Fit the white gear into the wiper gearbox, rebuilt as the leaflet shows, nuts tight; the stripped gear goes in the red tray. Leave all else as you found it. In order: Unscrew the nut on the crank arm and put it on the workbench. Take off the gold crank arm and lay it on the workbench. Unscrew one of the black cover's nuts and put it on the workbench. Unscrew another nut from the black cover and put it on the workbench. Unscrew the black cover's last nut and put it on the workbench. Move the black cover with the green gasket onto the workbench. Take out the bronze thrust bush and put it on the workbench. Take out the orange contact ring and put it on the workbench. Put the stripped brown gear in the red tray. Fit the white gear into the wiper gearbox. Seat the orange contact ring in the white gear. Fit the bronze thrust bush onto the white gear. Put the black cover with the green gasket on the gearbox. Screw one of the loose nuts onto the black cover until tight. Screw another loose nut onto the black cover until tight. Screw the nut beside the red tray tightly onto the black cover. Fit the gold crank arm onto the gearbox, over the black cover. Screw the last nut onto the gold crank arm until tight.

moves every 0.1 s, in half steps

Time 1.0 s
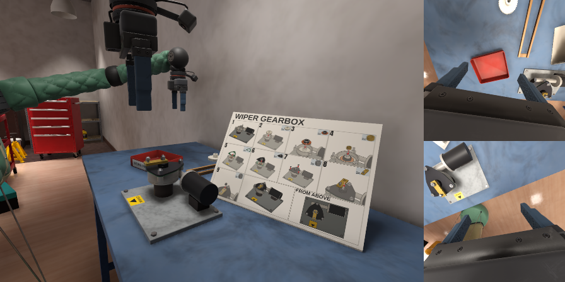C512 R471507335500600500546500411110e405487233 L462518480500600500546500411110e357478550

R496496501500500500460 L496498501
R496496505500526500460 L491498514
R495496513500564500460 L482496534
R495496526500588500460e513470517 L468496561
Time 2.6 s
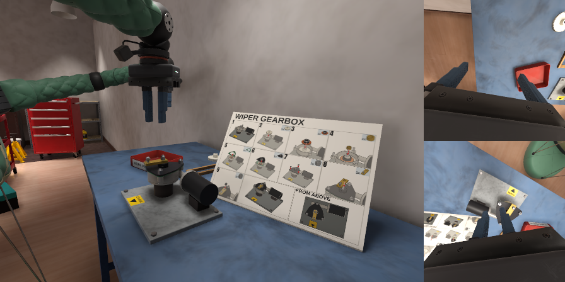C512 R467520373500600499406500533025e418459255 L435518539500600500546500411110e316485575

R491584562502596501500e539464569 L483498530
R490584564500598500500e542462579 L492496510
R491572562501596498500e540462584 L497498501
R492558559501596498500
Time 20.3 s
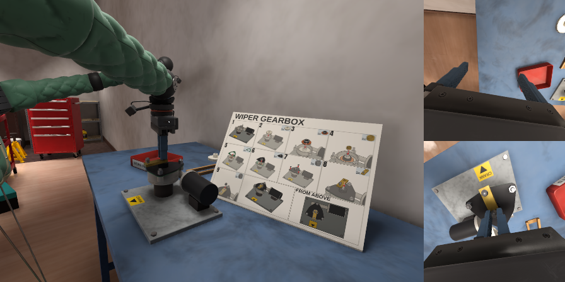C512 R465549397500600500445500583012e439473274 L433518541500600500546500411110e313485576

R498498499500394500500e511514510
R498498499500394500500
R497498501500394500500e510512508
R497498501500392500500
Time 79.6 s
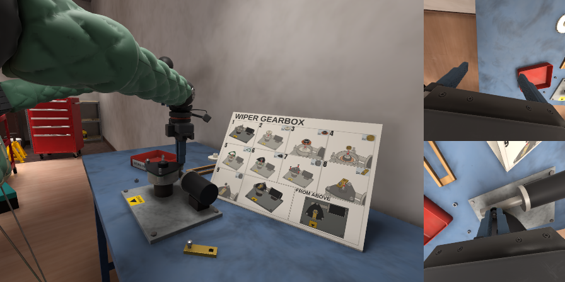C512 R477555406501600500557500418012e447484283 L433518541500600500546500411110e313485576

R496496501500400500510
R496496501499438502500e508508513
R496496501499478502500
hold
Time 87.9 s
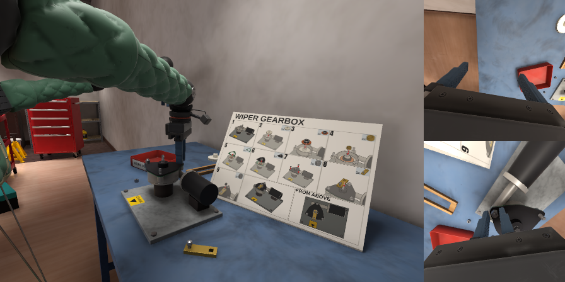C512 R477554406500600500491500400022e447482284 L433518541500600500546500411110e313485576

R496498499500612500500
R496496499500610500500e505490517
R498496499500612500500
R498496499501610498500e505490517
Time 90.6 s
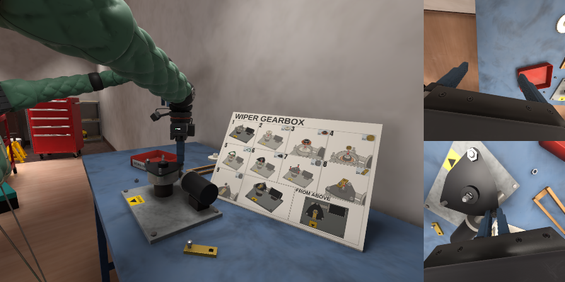C512 R477554406500600500497500600012e445471286 L433518541500600500546500411110e313485576

R497496501500454500500e508506513
R497496501500408500500
R497496501502392501500e510520508
R496496501502390501500
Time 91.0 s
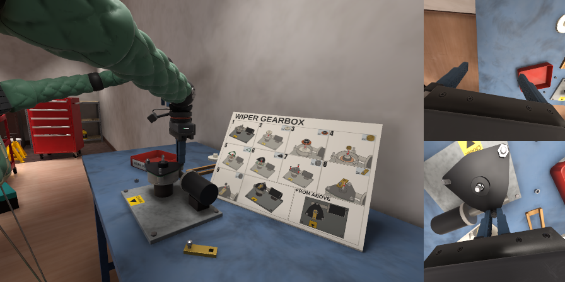C512 R477554406500600500446500584012e445473286 L433518541500600500546500411110e313485576

R496496501500386500500e511520510
R496496501500388500500
R497496501500388500500e510518508
R497496501500388500500
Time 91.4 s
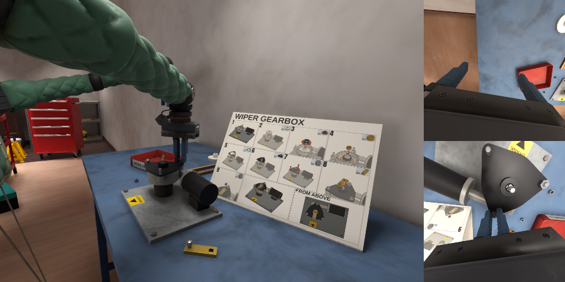C512 R477554406500600500401500515012e446476285 L433518541500600500546500411110e313485576

R497496501500390500500e509516510
R497496501500392500500
R497496501500390500500e509516510
R497496501499388502500
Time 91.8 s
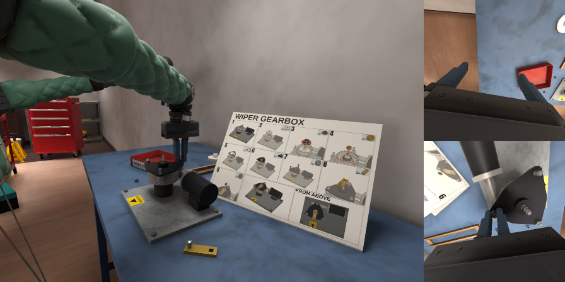C512 R477554406501600500416500446012e446479284 L433518541500600500546500411110e313485576

R497496501499392502500e509512510
R497496501500390500500
R497496501500388500500e509516510
R497496501502390501500
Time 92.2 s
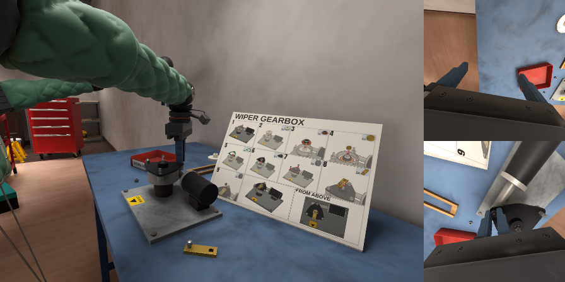C512 R477554406500600500495500400012e447482284 L433518541500600500546500411110e313485576

R497496501500392500500e509514512
R497496501500388500500
R497496501500388500500e509512512
R497496501500396500500
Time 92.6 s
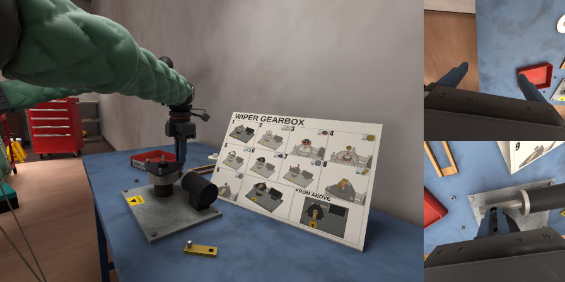C512 R477554406500600500570500429012e447484283 L433518541500600500546500411110e313485576

R497498501500438500500
R497498501500478500500
hold
hold
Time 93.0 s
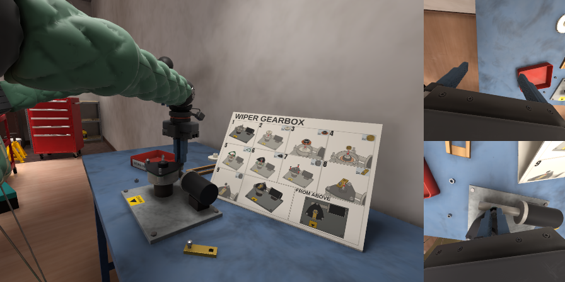C512 R477554406500600500587500451012e448486283 L433518541500600500546500411110e313485576

R497476501
R496452501500506500500e500482511
R485432505500532500500e499468515
R472420513500560500500e499460521
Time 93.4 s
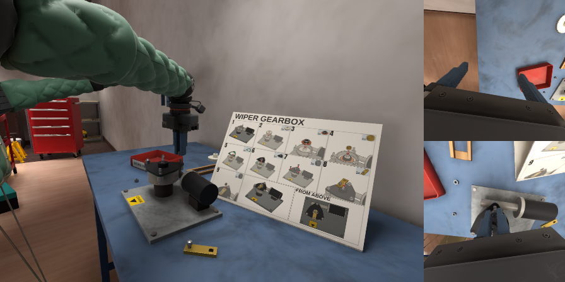C512 R476546406500600500582500443012e447482283 L433518541500600500546500411110e313485576

R450418527500578500500e502456530
R430430537500586500500e504456537
R418454545500588500500e507458545
R414480546499586502500e509462548
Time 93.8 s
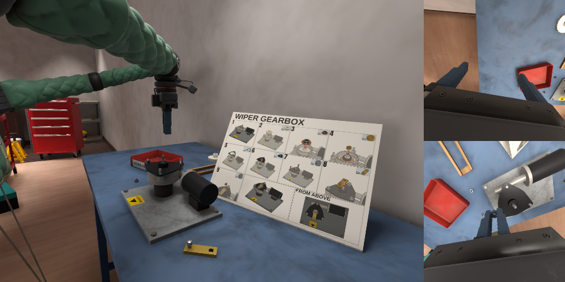C512 R463532414501600500533500406012e446471289 L433518541500600500546500411110e313485576

R414512546501584503500e512474555
R414538544502584501500e514480558
R414558546500586500500e514470569
R412570545500588500500e516474580
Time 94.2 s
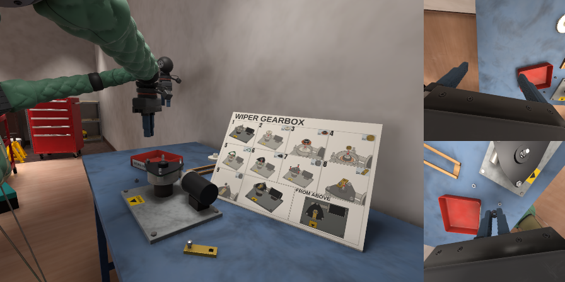C512 R446538423500600500478500403012e448463300 L433518541500600500546500411110e313485576

R420574542502586501500e518486576
R425576537502584501500e518494581
R441576528500588500500e518500574
R464576517501588498500e518510557
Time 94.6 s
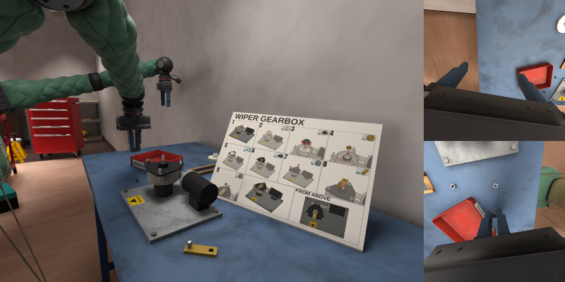C512 R430554432500600499424499435012e450460316 L433518541500600500546500411110e313485576

R480580508503590499500e517522548
R494580500503592499500e518526540
R499570497502570501500e516528533
R499556497500536500500
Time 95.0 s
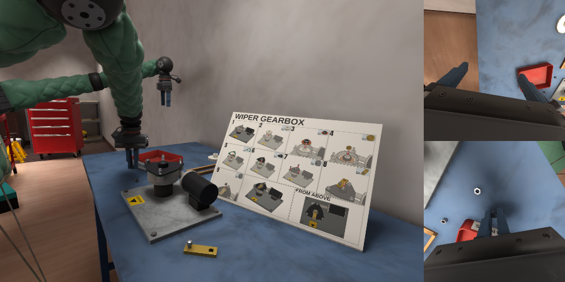C512 R426574434500600500400500500012e453463324 L433518541500600500546500411110e313485576

R499538497500514500500
R501522498
R499512497
R499504497501500498512
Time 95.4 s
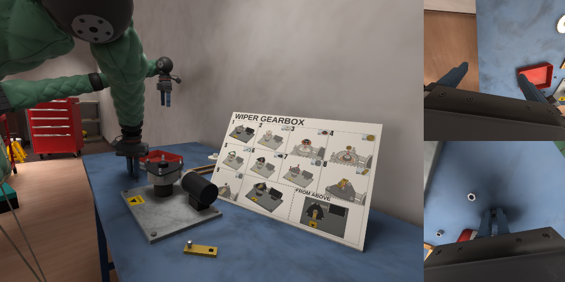C512 R426580434500600500400500507012e455467326 L433518542500600500546500411110e313485576

hold
hold
hold
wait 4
R499498496
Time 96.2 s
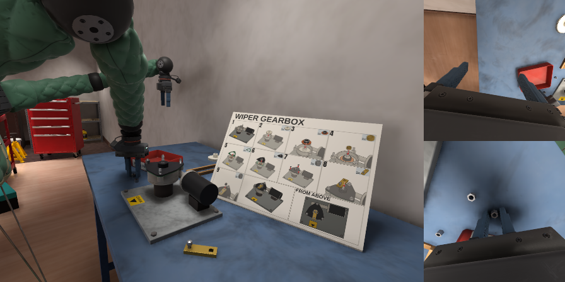C512 R426580434500600500400500507024e455467326 L433518541500600500546500411110e313485576

hold
hold
R501494498
R501478498500504500500
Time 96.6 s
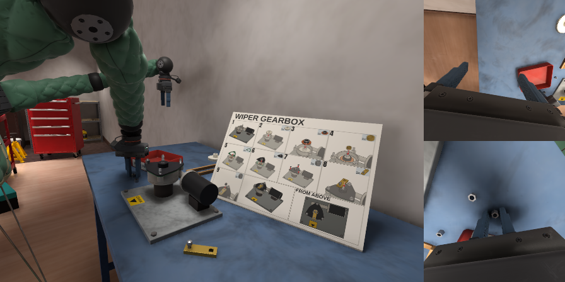C512 R427580434500600500400500507024e455466326 L433518541500600500546500411110e313485576

R502460494500512500500
R509440482500538500500e487474472
R520430469500566500500e480466455
R536424451500580500500e473466431
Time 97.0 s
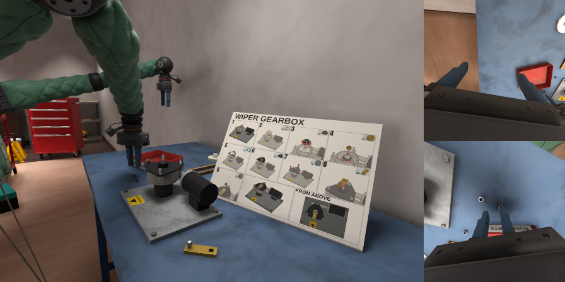C512 R430567430500600500409500542024e451460318 L433518541500600500546500411110e313485576

R548424436500582500500e470476417
R552422429500582500500e472496405
R556424426500582500500e477520403
R558434425500584500500e474518410
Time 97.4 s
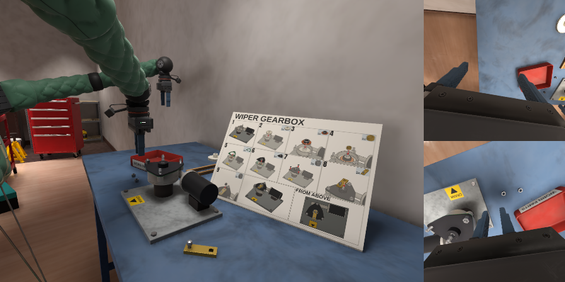C512 R440552416500600500444500583024e444458296 L433518541500600500546500411110e313485576

R555450428500582500500e478526424
R543470443498582499500e489536441
R529490459498582499500e495524471
R516508478498582499500
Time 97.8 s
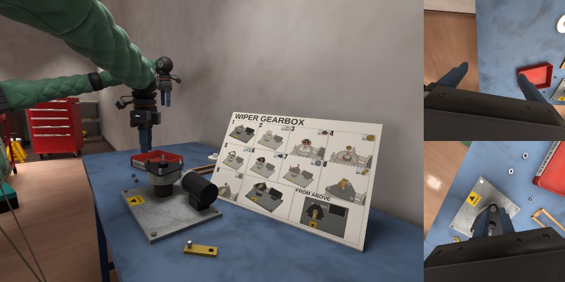C512 R451546403500600500512500599024e439463281 L433518541500600500546500411110e313485576

R505522491498578499500e515528505
R499532497500548500500e520540509
R498534499500516500500
R498526499
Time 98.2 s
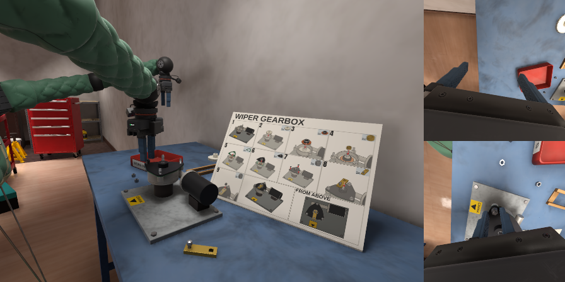C512 R451553403500600500540500592024e440468280 L433518541500600500546500411110e313485576

R498514499
R498506499
R498502499500500500476
hold
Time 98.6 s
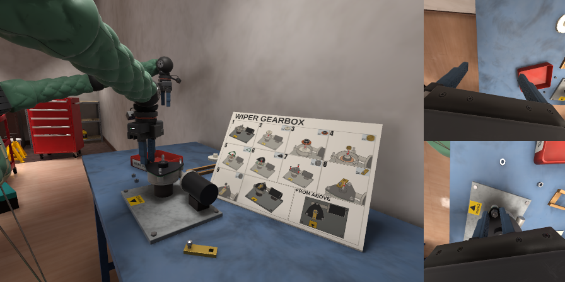C512 R451555403500600500540500592024e441469280 L433518541500600500546500411110e313485576

hold
hold
R496498499
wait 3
R496498499500456500500
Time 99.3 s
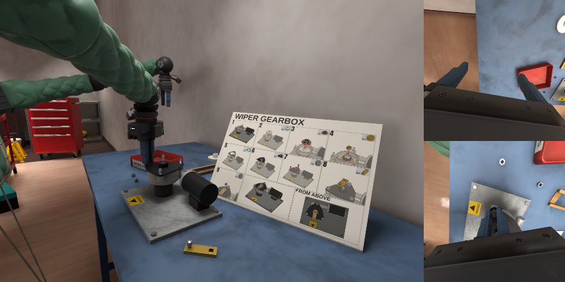C512 R451555403500600500540500592012e441469280 L433518541500600500546500411110e313485576

R496498499500410500500e510516508
R496498499500394500500
R496498499500394500500e510516508
R496498499500392500500
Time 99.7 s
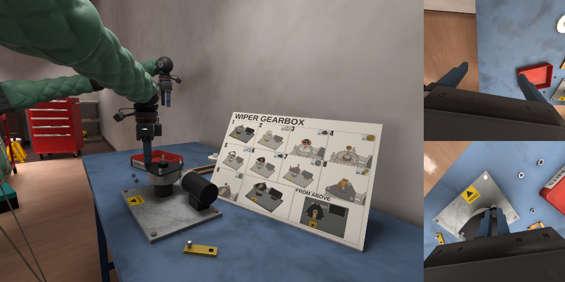C512 R451555403500600500479500598012e442472279 L433518541500600500546500411110e313485576

R496498499500392500500e510514508
R497498497500390500500
R497498497500394500500e508512507
R497498497500394500500
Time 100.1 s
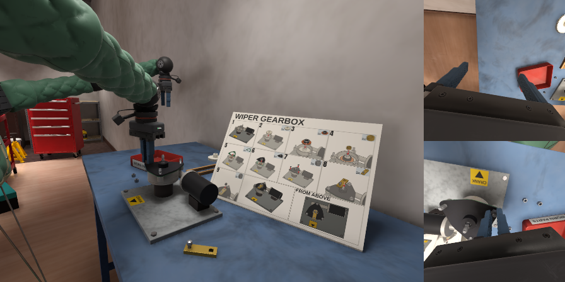C512 R451555403500600500410500544012e442475279 L433518541500600500546500411110e313485576

R497498497500390500500
R497498497498392499500e509512510
R497498497498392499500
R497498497498394499500e509512510
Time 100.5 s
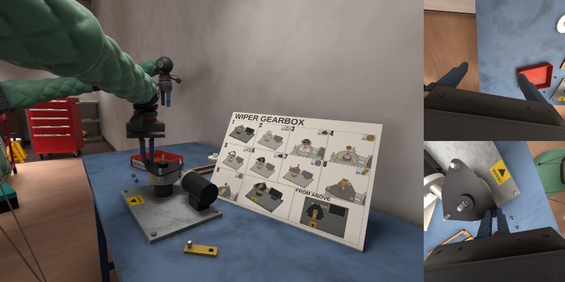C512 R451555403500600500406500466012e443478278 L433518541500600500546500411110e313485576

R498498495500392500500
R498498495500390500500e507512509
R499498496498394499500
R499498497498392499500
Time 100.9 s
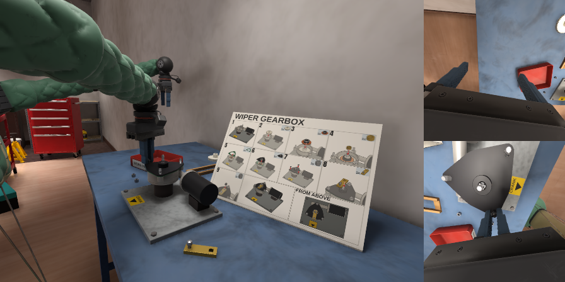C512 R451555403500600501459501409012e443480278 L433518541500600500546500411110e313485576

R499498497498392499500e509512512
R499498497498392499500
R499498497498390499500e508510507
R499498497500392500500
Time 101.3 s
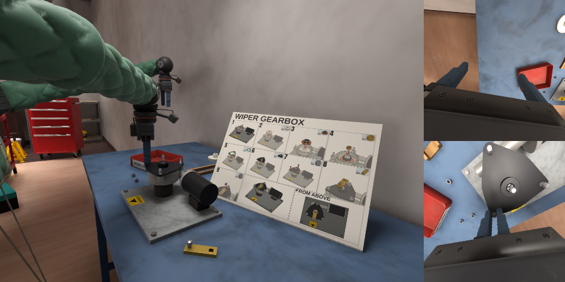C512 R451555403500600500537500407012e444483277 L433518541500600500546500411110e313485576

R499498497500392500500e507508509
R499498497500392500500
R499498497498400499510e507506509
R499498497498438499500
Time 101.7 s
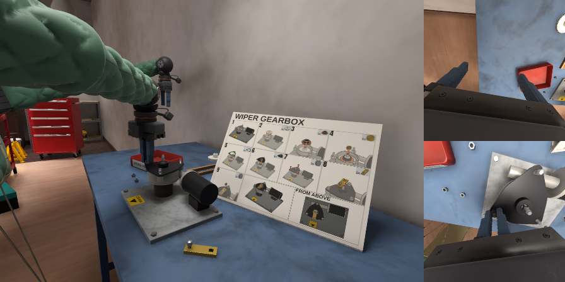C512 R451555403500600500592500461012e444484277 L433518541500600500546500411110e313485576

hold
R498498499500498500500
R498496499500508500500
R498496499500544500500
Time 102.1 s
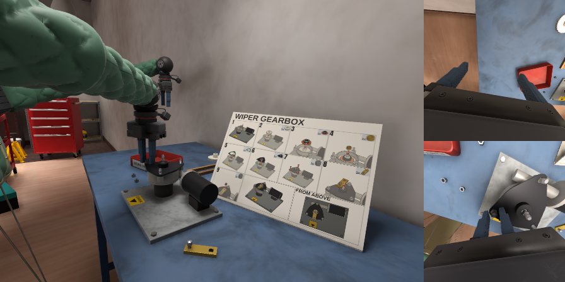C512 R451555402500600500595500468022e444484277 L433518541500600500546500411110e313485576

R497496501500584500500e505496510
R497498501501602498500
R498498499501608498500e504492512
R498496499500608500500
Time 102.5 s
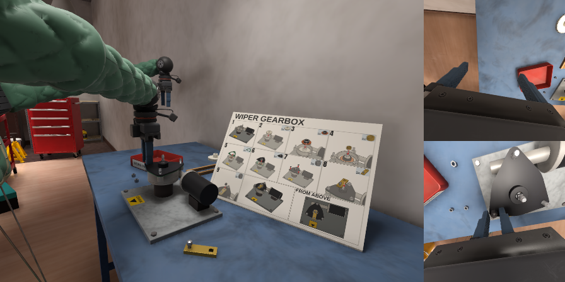C512 R451555403500600500552500414022e444483277 L433518541500600500546500411110e313485576

R498496499500608500500e504490512
R498498499500608500500
R498496499500606500500e503490510
R498496499500604500500
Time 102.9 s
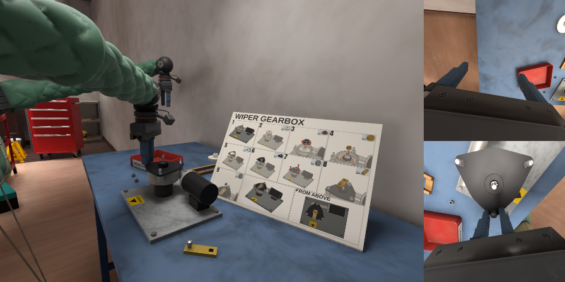C512 R451555403500600500473500404022e444481278 L433518541500600500546500411110e313485576

R497496501501606498500e504490512
R496498499501608498500
R496498499500608500500e504490512
R498498499500604500500
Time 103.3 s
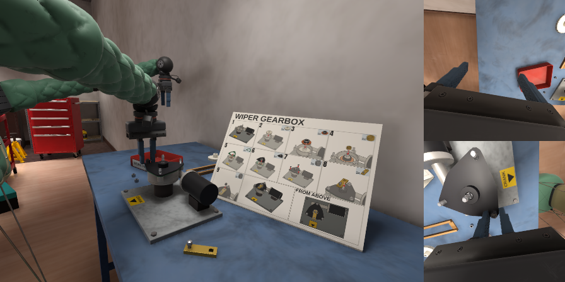C512 R451555403500600500412500453022e443479278 L433518541500600500546500411110e313485576

R498496499500606500500e504488514
R498498499500608500500
R498496499501606498500e502488511
R498498499501608498500
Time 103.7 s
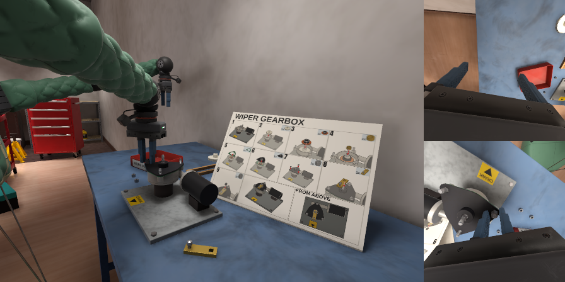C512 R451555403500600500402500521022e443476279 L433518541500600500546500411110e313485576

R498496499500606500500e504488514
R498496499500604500500
R498496499500606500500e503486516
R497498501500608500500
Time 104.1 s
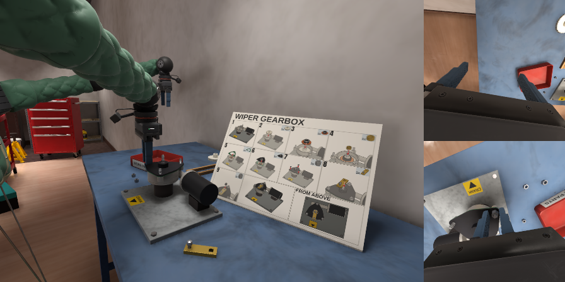C512 R451555403500600500455500589022e442473279 L433518541500600500546500411110e313485576

R497496501500608500500e503486516
R496498499500606500500
R498496499500606500500e503486516
R498498499500604500500
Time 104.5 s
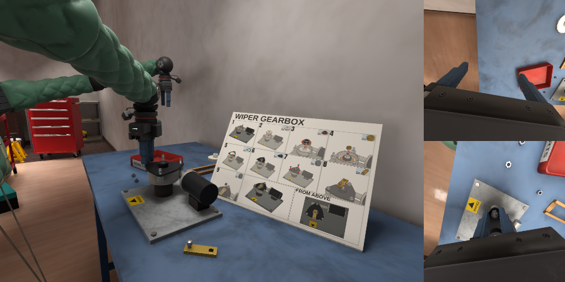C512 R451555403500600500534500594022e441470280 L433518541500600500546500411110e313485576

R498498499498600499500e504482518
R498498499498562499500
R498496499
hold
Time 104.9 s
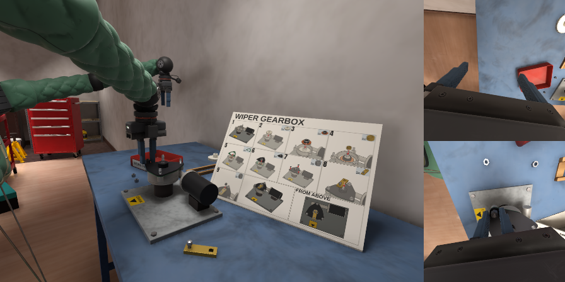C512 R451555403500600500573500568022e441467281 L433518541500600500546500411110e313485576

R498496499500500500486
hold
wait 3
R497498497500500500495
hold
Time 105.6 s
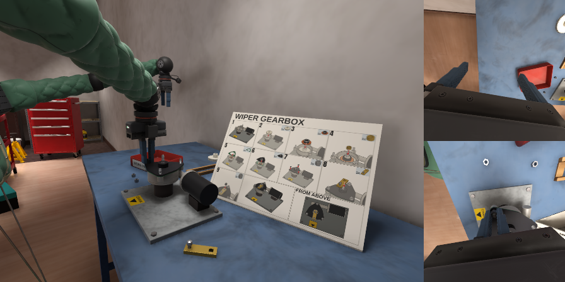C512 R451555403500600500574500568012e441467281 L433518541500600500546500411110e313485576

hold
R496498499500456500500
R496498499500410500500e511518506
R497498497500392500500
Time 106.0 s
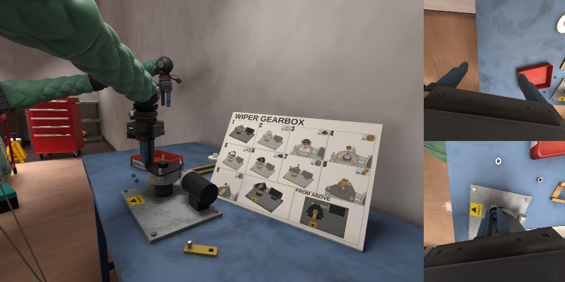C512 R451555403500600500549500587012e441469280 L433518541500600500546500411110e313485576

R497498497500390500500e509518503
R497498497500394500500
R497498497500390500500e510516508
R497498497500392500500
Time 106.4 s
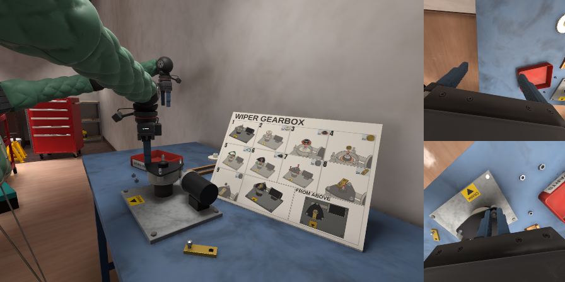C512 R451555403501600500471500596012e442472279 L433518541500600500546500411110e313485576

R497498497499390502500e510516508
R497498497499392502500
R497498497500392500500e509514512
R497498497500390500500
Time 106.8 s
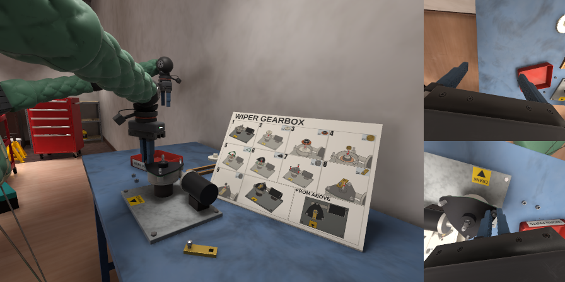C512 R451555403500600500407500536012e442475279 L433518541500600500546500411110e313485576

R497498497500390500500
R497498497500392500500e509514512
R497498497498392499500
R497498497498392499500e509512510
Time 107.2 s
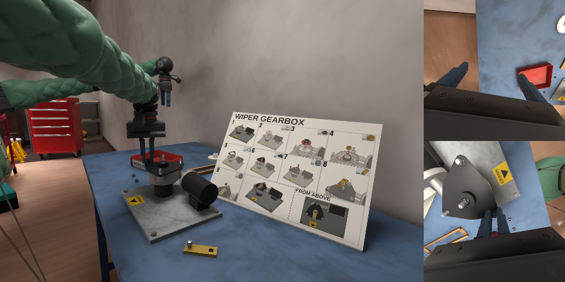C512 R451555403501600500410501457012e443478278 L433518541500600500546500411110e313485576

R497498497500392500500
R499498497499392502500e509516510
R499498497499392502500
R499498497500390500500e507510509
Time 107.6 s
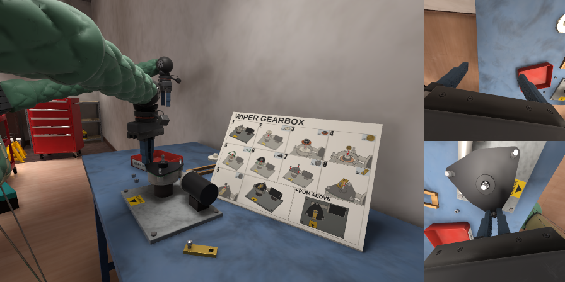C512 R451555403500600500468500405012e444481278 L433518541500600500546500411110e313485576

R499498497500392500500
R499498497500392500500e507510509
R499498497500394500500
R499498497498392499500e509508512
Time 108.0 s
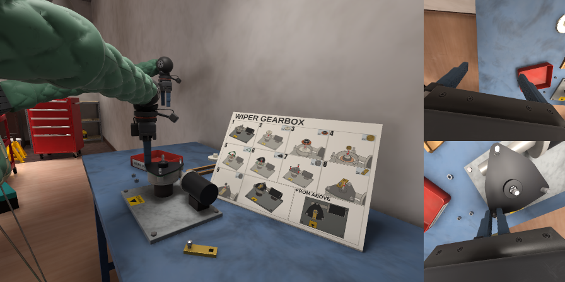C512 R451554403500600500547500412012e444483277 L433518541500600500546500411110e313485576

R499498497498392499500
R499498497500394500500e507512509
R499498497500398500510
R499498497500436500500
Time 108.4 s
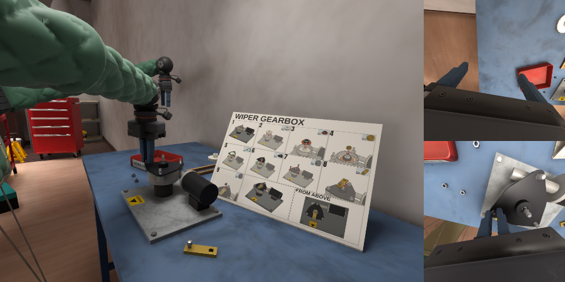C512 R451555403500600500594500467020e444485277 L433518541500600500546500411110e313485576

hold
hold
R496496501500508500500
R496496501500544500500e505494510
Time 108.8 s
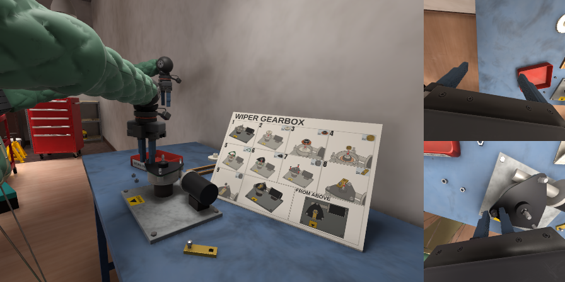C512 R451555403500600500593500464022e444485277 L433518541500600500546500411110e313485576

R498496499500584500500
R498496499500604500500e504490514
R498498499498606499500
R498498499498606499500e505490510
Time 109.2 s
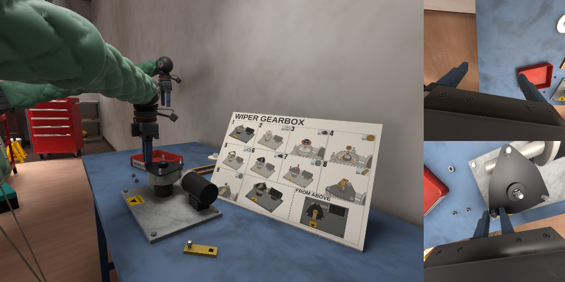C512 R451555403500600500543500410022e444483278 L433518541500600500546500411110e313485576

R498498499501606498500
R498496499501608498500e503492510
R498498499500608500500
R497496501500606500500e505490510
